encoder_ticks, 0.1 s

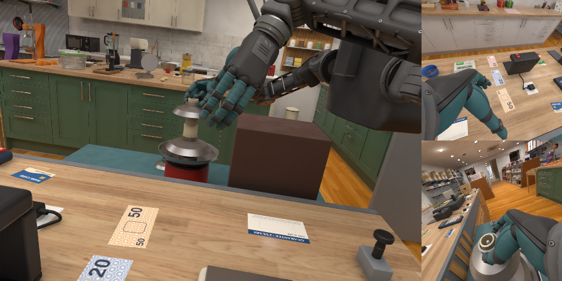R joints 37 49 -43 128 20 -69 114, 560 -126 336, 44 65 -62, 83 -56 0, 30, tips 15 15 124, 15 76 125, 6 45 63, -10 42 56. L joints 102 70 -86 114 -110 91 -45, 561 343 436, 46 -40 -80, -20 -92 34, 96, tips 15 12 123, 21 -106 124, 4 -106 125, -13 -107 122. Torso joints 373. Base. Camera 630 836 523, -14 -94 -32, -99 11 12
2463,2603,1559,3508,2276,1268,3341,30,15,15,124,15,76,125,6,45,63,-10,42,56,3209,2849,1072,3344,792,3079,1535,96,15,12,123,21,-106,124,4,-106,125,-13,-107,122,373,0,0,2048

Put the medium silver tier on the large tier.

2442,2604,1554,3501,2252,1288,3347,15,17,36,120,17,56,120,6,45,63,-10,42,57,3209,2848,1072,3344,792,3078,1535,96,15,12,123,21,-106,124,4,-106,125,-13,-107,122,373,0,0,2048
